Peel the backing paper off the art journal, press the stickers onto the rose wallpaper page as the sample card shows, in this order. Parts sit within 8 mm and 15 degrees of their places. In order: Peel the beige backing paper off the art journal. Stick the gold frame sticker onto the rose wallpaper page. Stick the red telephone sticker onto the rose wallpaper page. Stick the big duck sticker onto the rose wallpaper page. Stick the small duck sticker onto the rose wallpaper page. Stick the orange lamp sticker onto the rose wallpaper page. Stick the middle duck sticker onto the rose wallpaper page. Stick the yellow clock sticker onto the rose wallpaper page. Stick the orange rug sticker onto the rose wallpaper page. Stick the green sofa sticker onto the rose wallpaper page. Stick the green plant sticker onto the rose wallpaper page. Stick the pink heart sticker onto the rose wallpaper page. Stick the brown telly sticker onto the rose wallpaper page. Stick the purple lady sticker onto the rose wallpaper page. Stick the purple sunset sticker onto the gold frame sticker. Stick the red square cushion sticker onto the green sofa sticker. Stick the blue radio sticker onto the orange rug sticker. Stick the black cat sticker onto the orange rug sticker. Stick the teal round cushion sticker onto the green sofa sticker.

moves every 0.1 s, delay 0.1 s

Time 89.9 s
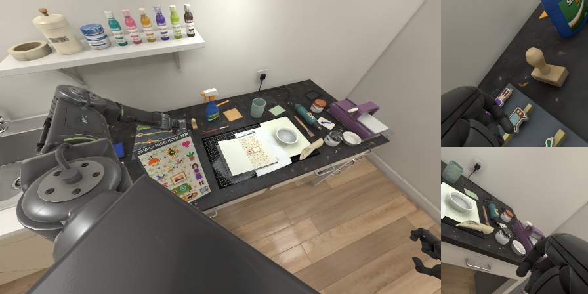C555 R623615251508596529524470592022t514515590i514563592m506537562r492534555l482533550e585582149 L439662390500600500497500400014t514479591i514442591m505463562r491467555l482467550e412564323 E531554

L500525498
L500520498
L500514499
hold
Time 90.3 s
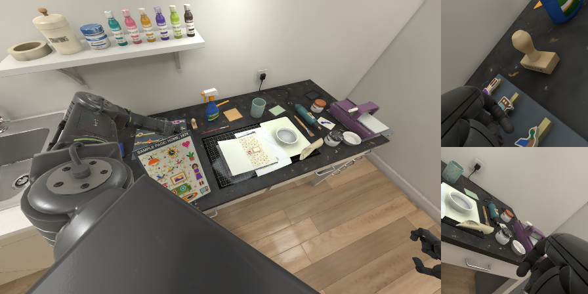C555 R623615251508596529524470592022t514515590i514563592m506537562r492534555l482533550e585582149 L439670390500600500498500400014t514479591i514442591m505463562r491467555l482467550e415569324 E531554

L500503499
hold
Lt500497500i500503500
Lt500495500i500505500
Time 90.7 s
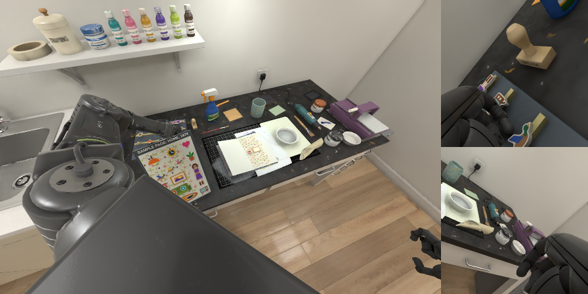C555 R623615251508596529524470592022t514515590i514563592m506537562r492534555l482533550e585582149 L439671390500600500498500400014t514479591i514442591m505463562r491467555l482467550e415570324 E531554

hold
Li500505500
Lt500503500i501505500
Li501505500
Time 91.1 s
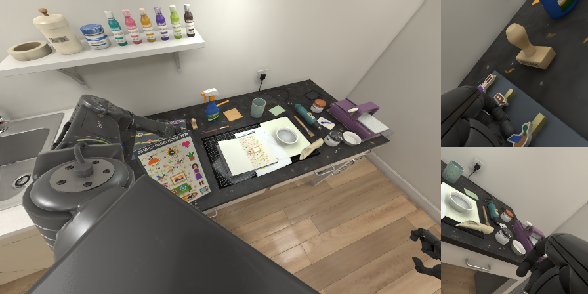C555 R623615251508596529524470592022t514515590i514563592m506537562r492534555l482533550e585582149 L439671390500600500498500400008t514475591i515447592m506463562r491467555l482467550e415570324 E531554

Lt500500499i500501499
Lt500496498i500503498m500500499r500499499l501500499
Lt501493498i501505497m500500497r500500497l501500498
Lt501494498i501506497
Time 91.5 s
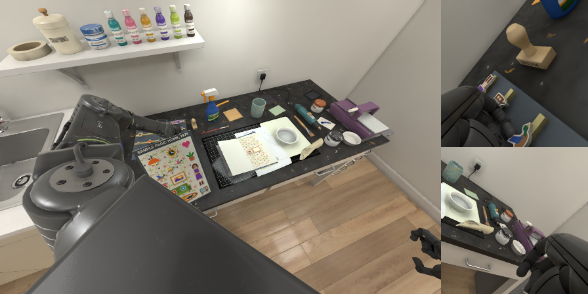C555 R623615251508596529524470592022t514515590i514563592m506537562r492534555l482533550e585582148 L439671390500600500498500400007t514476590i515449591m506463562r491466555l482467549e415570324 E531554

Lt501494498i501507497m500500497r500500498l501500498
Lm500500497r500500498l500500498
Lt500494498r500500498
Lm500500497r500500498l500500498
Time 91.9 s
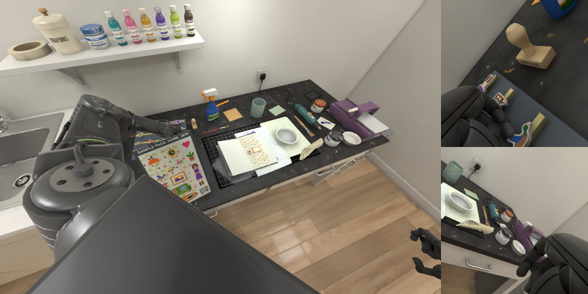C555 R623615251508596529524470592022t514515590i514563592m506537562r492534555l482533550e585582149 L439671390500600500498500400006t514475590i515450591m506463557r492467551l482467546e416570324 E531554

Lr500500498
hold
L500498499m500500498r500499498l500499498
L500493499
L500486499
L501474500m500499499r500499499l500499499
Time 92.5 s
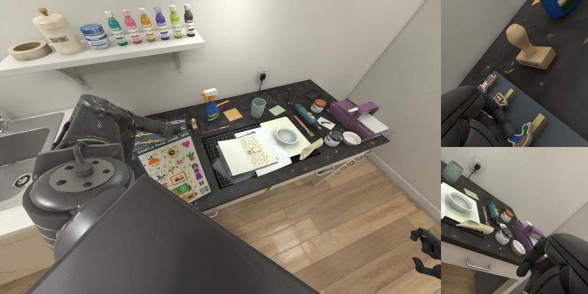C555 R623615251508596529524470592022t514515590i514563592m506537562r492534555l482533550e585582149 L439670390500600500498500400006t514475590i515450591m506463554r492466549l482466544e415569324 E531554

L504463500
L517454502
L532451503500499500500e494475500
L547454505500498500500r500499499
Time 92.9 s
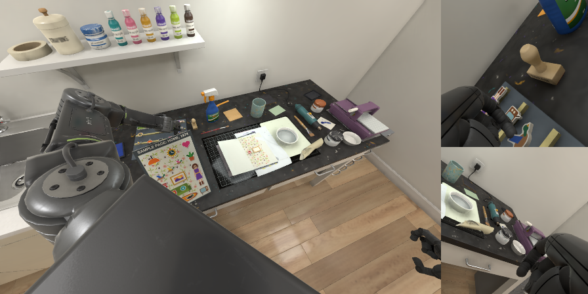C555 R623615251508596529524470592022t514515590i514563592m506537562r492534555l482533550e585582149 L441661390500600501498501400006t514475590i515450591m506462553r492465548l482465543e411563323 E531554

L558460506
L564466505499498500500
L568471503499498500500
L570475501500497500500e536495522
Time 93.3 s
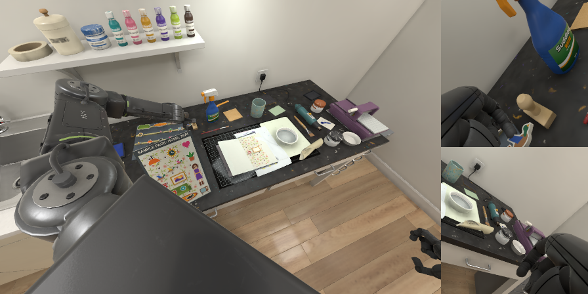C555 R623615251508596529524470592022t514515590i514563592m506537562r492534555l482533550e585582149 L460647392500600501500501400006t514475590i515450591m506462553r492464547l482465543e416559327 E531554

L571479498500497500500e540496522
L573484496500497500500e546498522
L573490493500497500500e550503520
L573497488500497500500e554504518
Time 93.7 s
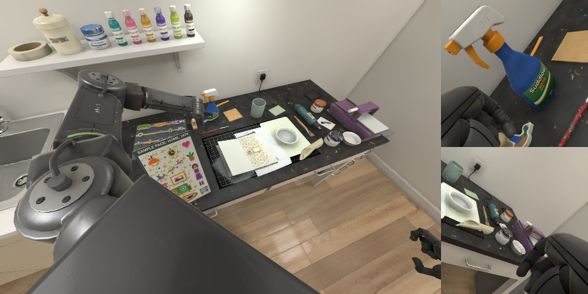C555 R623615251508596529524470592022t514515590i514563592m506537562r492534555l482533550e585582149 L479641392500600500503500400006t514475590i515450591m506462553r492464547l482465543e426558333 E531554

L572504484500497500500
L570511480500497499500
L567518476500497499500
L563525473e558522502
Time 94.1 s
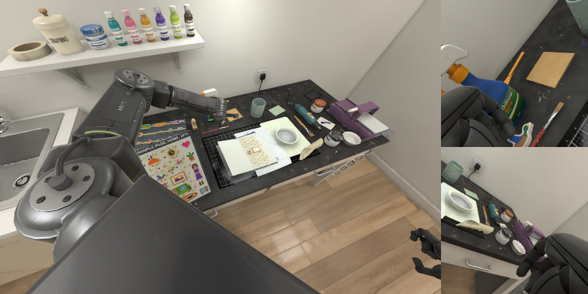C555 R623615251508596529524470592022t514515590i514563592m506537562r492534555l482533550e585582148 L505642387500600500507500400006t514475590i515450591m506462553r492464547l482465543e447562338 E531554

L559531470501497500500e558525497
L554535468e557527493
L549538468501497500500
L541536471
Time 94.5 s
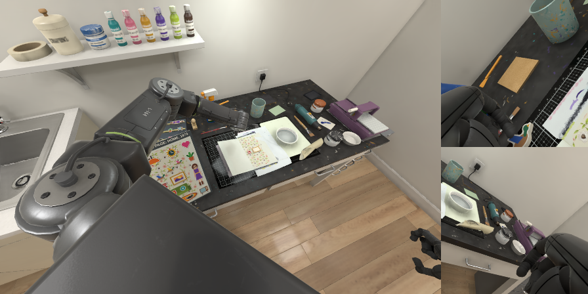C555 R623615250508596529524470592022t514515590i514563592m506537562r492534555l482533550e584582148 L522651379500600500510500400006t514475590i515450591m506462553r492464547l482465543e461567337 E531554

L533531474500498499500
L524523480
L516516486
L508510492
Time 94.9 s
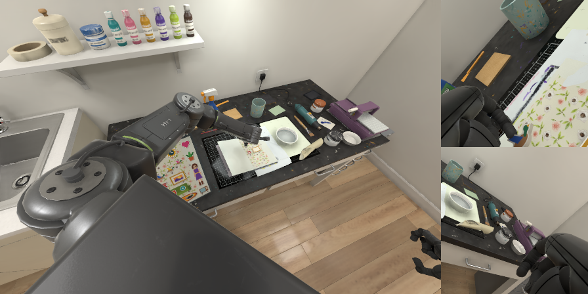C555 R623615250508596529524470592022t514515590i514563592m506537562r492534555l482533550e584582149 L534662370500600500512500401006t514475590i515450591m506462553r492464547l482465543e475577332 E531554

hold
hold
hold
hold
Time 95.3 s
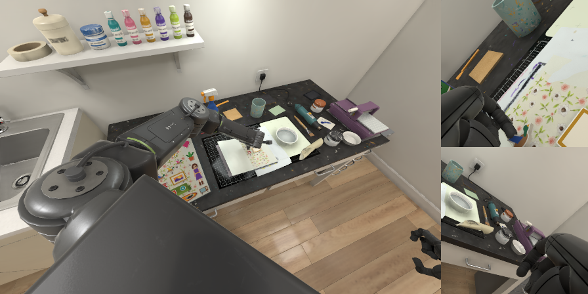C555 R623615250507595529524470592022t514515590i514563592m506537562r492534555l482533550e584582149 L536664369500600500512500401006t514475590i515450591m506462553r492464547l482465543e476578332 E531554

L499502500500499500500
L499506500
L498511500500498500500
L498514500500498500500
L498515499500498500500
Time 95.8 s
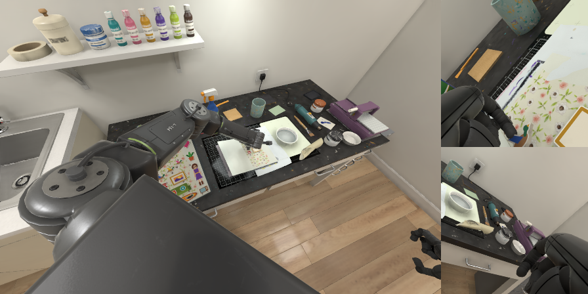C555 R623615251507595529524470592022t514515590i514563592m506537562r492534555l482533550e584582149 L536665369500600500513500401006t514475590i515450591m506462553r492464547l482465543e477579331 E531554

L498514499
L499510500
L499508500t501495498i501505498
Lt500498499i500502499
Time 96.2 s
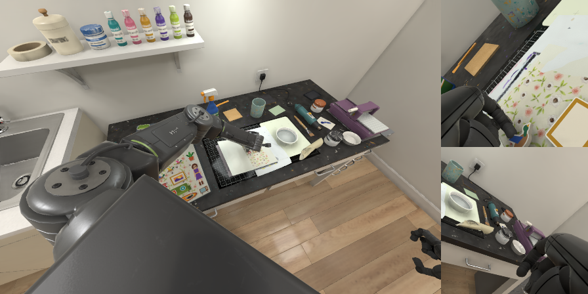C555 R623615251508595529524470592022t514515590i514563592m506537562r492534555l482533550e584582149 L536670369500600500515500401006t514475590i515450591m506462553r492464547l482465543e479583329 E531554

Lt500501500i500499500
Lt500502500i500499500
Lt500503500i500499500
Lt500503500i500498499
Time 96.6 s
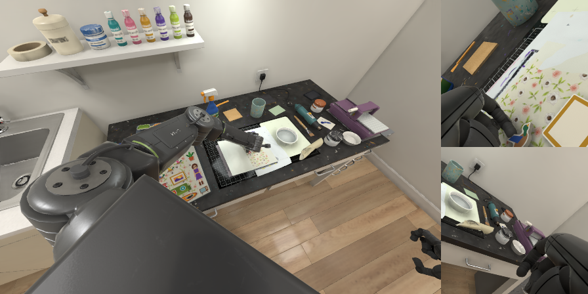C555 R623615251507595529524470592022t514515590i514563592m506537562r492534555l482533550e584582149 L536671369500600500515500401008t514476590i515448592m506462553r492464547l482465543e479583328 E531554

Lt499504500i499496499
Lt499504501
Lt500504501i500498500
hold
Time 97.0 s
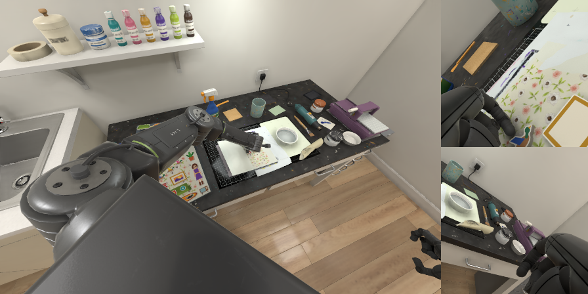C555 R623615251507595529524470592022t514515590i514563592m506537562r492534555l482533550e584582149 L536671369500600500515500401013t513479590i514444591m506462553r492464547l482465543e479583328 E531554

Lt500503501
L499497499t500503501e501495501
L499493499t501500501i500502501m500501509r500502508l501502507
L499492499t501497501i500504501
L498493500t501495500i500505500l500501506
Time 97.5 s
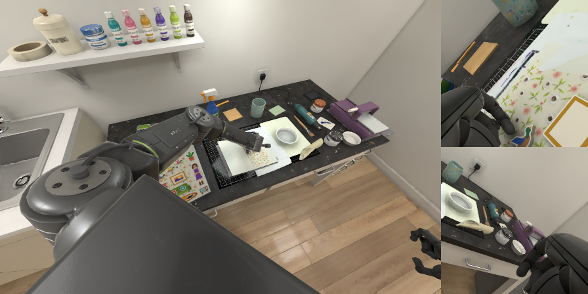C555 R623615251507595529524470592022t514515590i514563592m506537562r492534555l482533550e584582149 L536670369500600500515500401014t514481591i515445592m506463557r492466551l482467546e479582329 E531554

L498495500t501495500i501505500
Lt501496500i501505500
L499499500t500497500i501505500
L499501500t500497500i501505500
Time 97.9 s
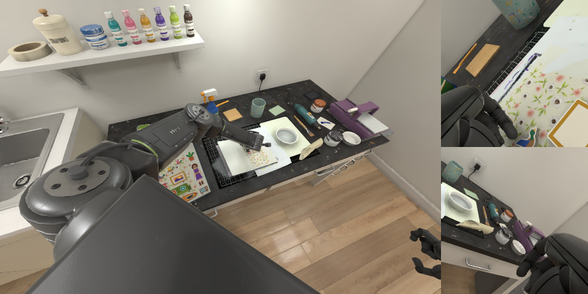C555 R623615251508595529524470592022t514515590i514563592m506537562r492534555l482533550e584582149 L536669369500600500515500401006t515475591i515450592m506463562r492466555l482467550e479581330 E531554

L499503499t499497500i500505500
L499505499t500497500i500504500
L499506500t500496499
L499507500t500495499
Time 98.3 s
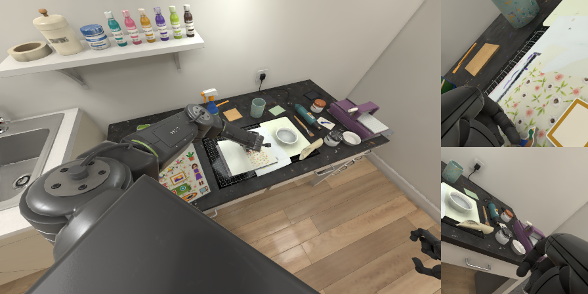C555 R623615251507595529524470592022t514515590i514563592m506537562r492534555l482533550e584582149 L536670369500600500515500401000t514471591i516457592m506463562r492466555l482467550e479582329 E531554

Lt500495500
Lt500496500
Lt500496500
L499504499t500496500i500501500
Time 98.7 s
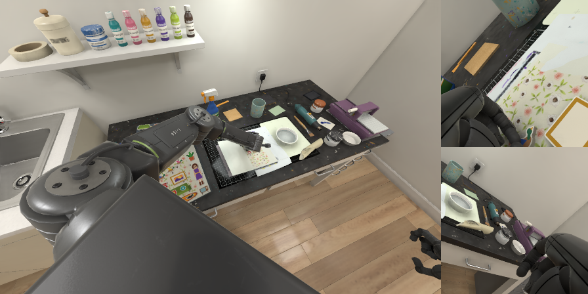C555 R623615251508595529524470592022t514515590i514563592m506537562r492534555l482533550e585583149 L536671370500600500515500401000t514467590i516457591m506463562r492466555l482467550e480583329 E531554

Lt500499499i500502499
Lt501496498i501504498m500500498r500500498l500500498
L499503499t501494497i501507497m500500497l501500498
L499497499t501494497i501506497r500500497
L499489499m500500497l501500498
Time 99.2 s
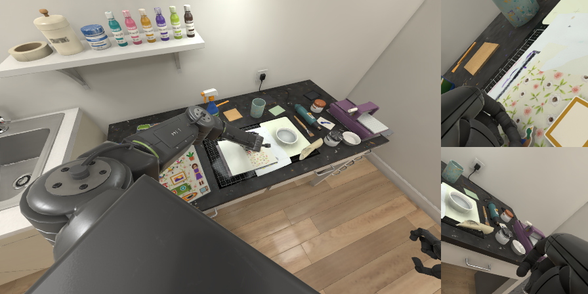C555 R623615251508595529524470592022t514515590i514563592m506537562r492534555l482533550e585582149 L536671370500600500515500401000t514466590i518458590m506463560r492466553l482467548e480583329 E531554

L498475500r500500498
L496460503m500500498e484473515
L488449512500504500500t501498499i498501499m499500500e475465520
L480445523500508500500t500506501i497493500m500500503r500500502l500500501e465461520
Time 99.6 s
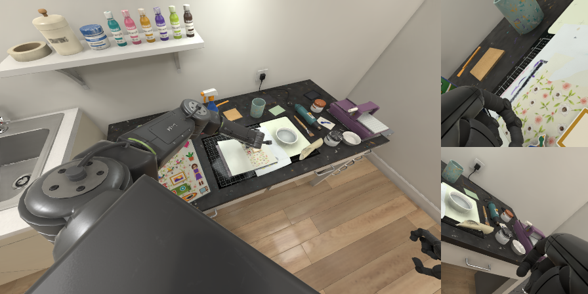C555 R623615250507595529524470592022t514515590i514563592m506537562r492534555l482533550e584582149 L535661370500600500514500401000t514466590i518459590m505463557r492466551l483467547e475576333 E531554

L469447534500512500500t500511502i496486501m500500505l500500503e457462519
L460452541500515500500t500511502i498487501e450464515
L450460541499517500500t500507500i498491501r500500502e443469510
L443468539499519500500l500500501e441474505
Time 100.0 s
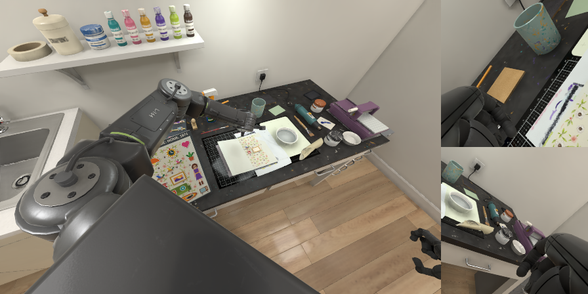C555 R623615250507595529524470592022t514515590i514563592m506537562r492534555l482533550e584582148 L524645382500600500499500400010t514477591i515445592m505463562r492466554l482467549e460564338 E531554

L436477533500519500500r500500502e437480499
L431486528500520500500e438483494
L427496520500519500500
L425504514500518500500
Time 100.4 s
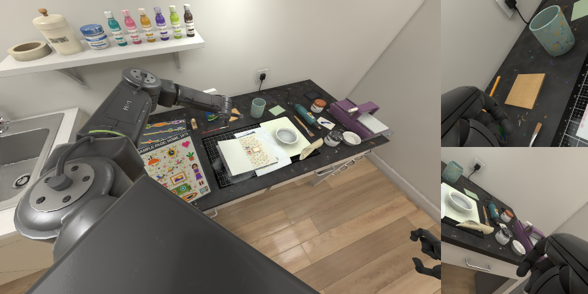C555 R623615250507595529524470592022t514515590i514563592m506537562r492534555l482533550e584583148 L506640391500600500481500402011t514477591i514444592m505463562r492466555l482467550e445559338 E531554

L426512506500517500500
L429517500500516500500
L437519497500513499500
L446518495500511499500
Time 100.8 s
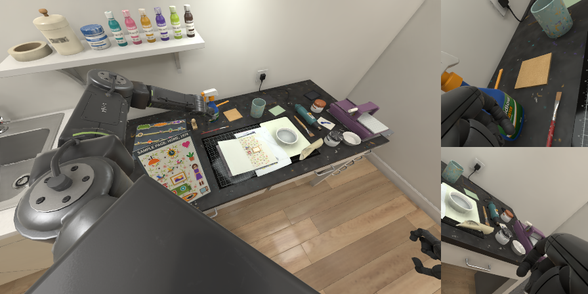C555 R623615251508595529524470592022t514515590i514563592m506537562r492534555l482533550e585582148 L484644394499600500462500407011t514477591i514444592m505463562r492466556l482467550e428558333 E531554

L460514496500508500500
L472511496500505500500
L484506498500503500500
hold
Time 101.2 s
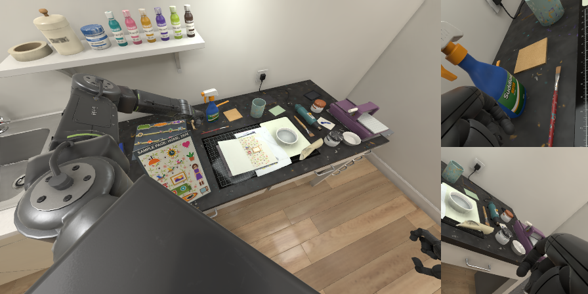C555 R623615251508596529524470592022t514515590i514563592m506537562r492534555l482533550e585582149 L471649393500600500454500411011t514477591i514444592m505463562r492466556l482467550e420559329 E531554

L497500499
hold
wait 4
L501500499
hold
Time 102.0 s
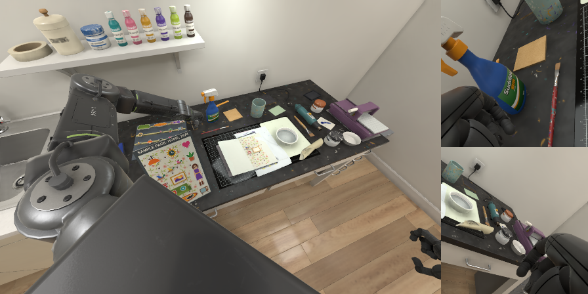C555 R623615251508596529524470592022t514515590i514563592m506537562r492534555l482533550e585582149 L470649393500600500454500411011t514477591i514444592m505463562r492466556l482467550e419559329 E531554

hold
hold
L500499498 B501500501
B505500508
B512500522
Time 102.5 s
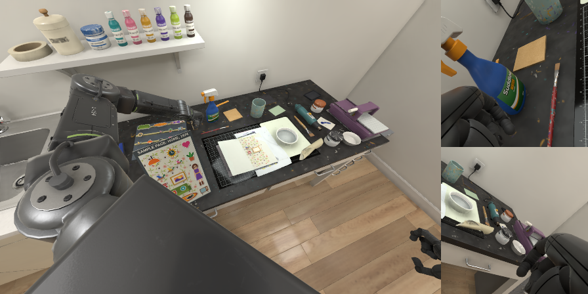C555 R623615251508595529524470592022t514515590i514563592m506537562r492534555l482533550e585582149 L470649393500600500454500411011t514477591i514444592m505463562r492466556l482467550e419559329 E531554

B521500537
B529500550
B535500561
B539500568
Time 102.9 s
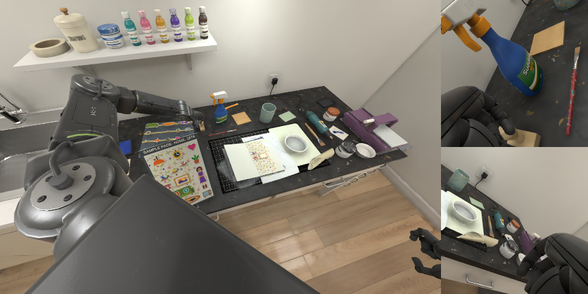C555 R623615251508595529524470592022t514515590i514563592m506537562r492534555l482533550e588583154 L471649393500600500454500411011t514477591i514444592m505463562r492466556l482467550e418559330 E531554

B541501572
B541501571
B538501567
B534501559
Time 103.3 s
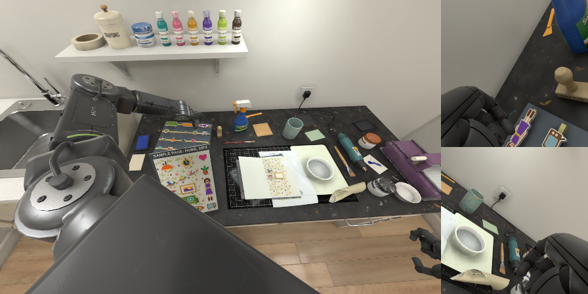C555 R623616251507596529524470592022t514515590i514563592m506537562r492534555l482533550e587582152 L470649392500600500454500411011t514477591i514444592m505463562r492466556l482467550e417559329 E531554

B528500548
B519500534
L499498498 B510500518
hold
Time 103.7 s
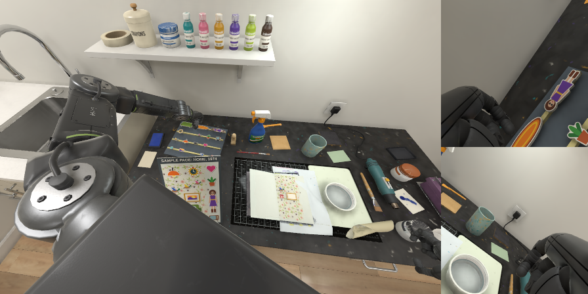C555 R623616250507596528524471592022t514515590i514563592m506537562r492534555l482533550e584582147 L470649391500600500454500411011t514477591i514444592m505463562r492466556l482467550e418559327 E531554

hold
hold
hold
hold
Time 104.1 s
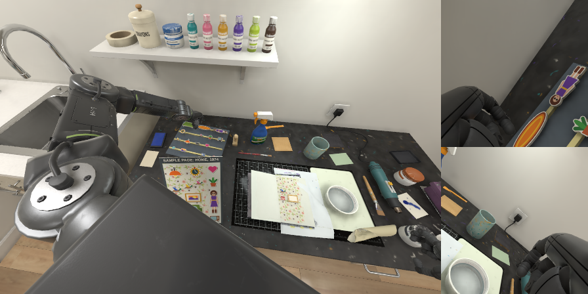C555 R623615251508595529524470592022t514515590i514563592m506537562r492534555l482533550e585582149 L470649393500600500454500411011t514477591i514444592m505463562r492466556l482467550e419559330 E531554

hold
hold
hold
L499505499
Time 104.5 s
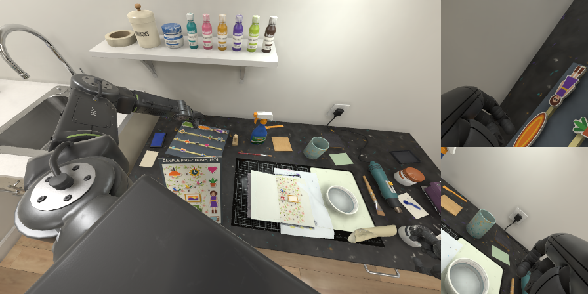C555 R623615251508596529524470592022t514515590i514563592m506537562r492534555l482533550e585582148 L470649392500600500454500411011t514477591i514444592m505463562r492466556l482467550e419559329 E531554

L499513500
L499526500
L499535500
L499540499
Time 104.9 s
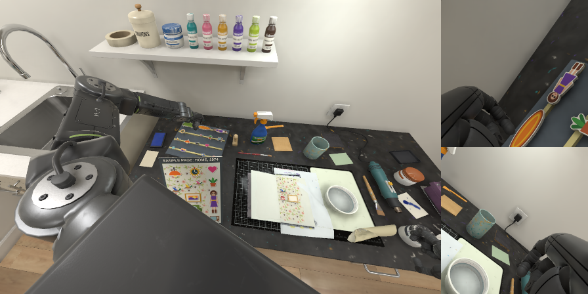C555 R623615251508596529524470592022t514515590i514563592m506537562r492534555l482533550e585582149 L470653393500600500454500411011t514477591i514444592m505463562r492466556l482467550e421561330 E531554

L499540499
L498535499
L498529499
L499522499
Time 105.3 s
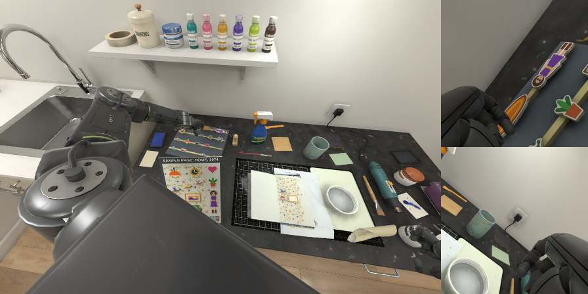C555 R623615251508596529524470592022t514515590i514563592m506537562r492534555l482533550e585582148 L470667393500600499454500411012t514477591i514444592m505463562r492466556l482467550e427571330 E531554

L500515499
L500508500
hold
hold
